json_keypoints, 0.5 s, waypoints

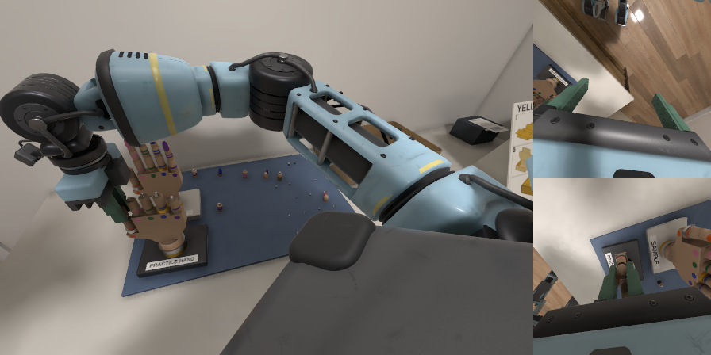R 567 -117 168, 3 -2 -100, 75 -66 4, 15. L 322 174 367, 0 0 -100, 0 100 0, 110. Base. Head -52 40. Camera 177 -67 487, 47 -61 -64, -79 -61 0
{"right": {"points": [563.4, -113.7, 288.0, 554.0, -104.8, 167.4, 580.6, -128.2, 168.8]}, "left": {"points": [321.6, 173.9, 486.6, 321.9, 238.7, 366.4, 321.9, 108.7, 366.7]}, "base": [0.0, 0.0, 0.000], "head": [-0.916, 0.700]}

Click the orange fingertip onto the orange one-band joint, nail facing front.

{"right": {"points": [563.3, -111.9, 285.0, 559.4, -108.1, 164.7, 574.7, -121.5, 165.5]}, "left": {"points": [322.0, 173.7, 486.4, 322.3, 238.5, 366.3, 322.3, 108.5, 366.6]}}
